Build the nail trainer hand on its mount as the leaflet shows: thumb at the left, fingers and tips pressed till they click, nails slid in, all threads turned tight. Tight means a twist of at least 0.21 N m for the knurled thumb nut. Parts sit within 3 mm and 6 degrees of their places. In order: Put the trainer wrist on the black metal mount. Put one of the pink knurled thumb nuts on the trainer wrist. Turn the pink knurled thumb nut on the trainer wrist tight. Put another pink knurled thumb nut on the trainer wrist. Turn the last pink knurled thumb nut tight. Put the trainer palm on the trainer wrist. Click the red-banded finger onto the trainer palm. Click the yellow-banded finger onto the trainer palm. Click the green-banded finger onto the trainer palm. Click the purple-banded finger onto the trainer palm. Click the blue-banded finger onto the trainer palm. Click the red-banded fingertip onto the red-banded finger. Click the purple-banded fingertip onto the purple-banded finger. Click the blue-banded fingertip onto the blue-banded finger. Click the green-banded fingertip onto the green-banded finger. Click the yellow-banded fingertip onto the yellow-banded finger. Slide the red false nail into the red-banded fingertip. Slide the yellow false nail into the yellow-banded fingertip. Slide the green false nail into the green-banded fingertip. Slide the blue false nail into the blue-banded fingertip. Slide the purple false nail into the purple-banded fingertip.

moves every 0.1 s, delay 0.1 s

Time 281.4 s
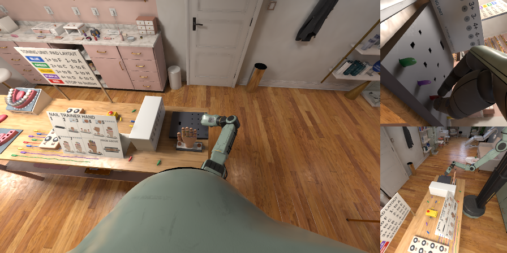C554 R529702405494581558402484513000t520546649i522569650m508553590r486548580e525647296 E494555

Rt500501500i501495500
Rt500504498i500496498m500499499r500500499
Rt501510496i501492496m500499496r500500497
Rt502514494i502489495r500500496
Rt502513495m500500496r500500496
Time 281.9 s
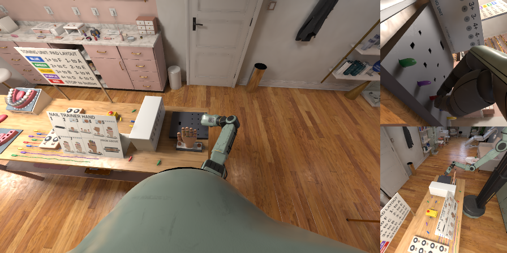C554 R528702405494581558402484513000t519548649i522565650m508552588r486549578e525647296 E494555

Rm500500496r500500497
Rm500500496r500500497
Rm500500496r500501497
R500498500
R500488499500501500500t502512496m500500496r500501497
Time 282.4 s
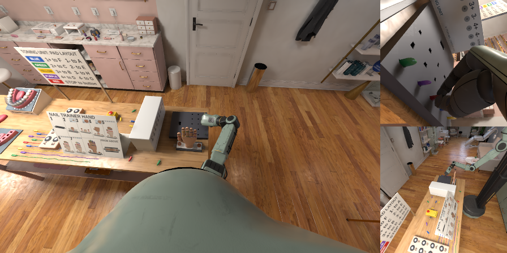C554 R528702405494581558402484513000t520549648i522565650m508552582r486549573e525647296 E494555

R499476498500502500500
R496471496500506500500m500501497r500501497
R492470494500512500500
R487472492500516500500
R485472491500517500500m500501499r500501499
